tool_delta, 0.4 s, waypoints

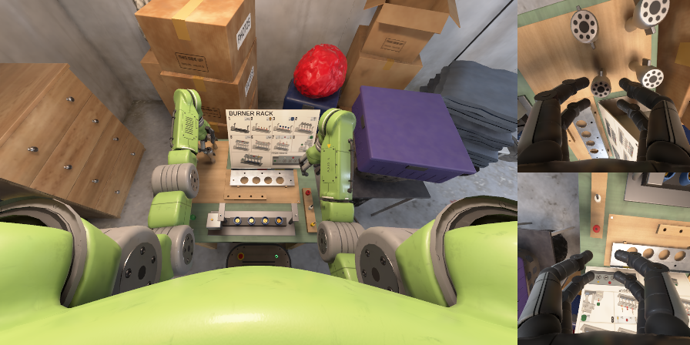R 214 612 338, -1 100 -1, -99 -1 -11, 30, tips 18 -23 147, 18 23 146, -18 23 146, -18 -23 147. L -249 669 499, 0 100 0, 25 0 97, 42, tips 19 29 147, 18 -29 146, -18 -29 146, -18 29 146. Base. Head 0 62. Camera 806, 0 88 47, 100 0 0

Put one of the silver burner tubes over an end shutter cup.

R483465535501499473499i500500500m500500500r500500500 L500500500500500500499t500500500i500500500m500500500r500500500 B500500500
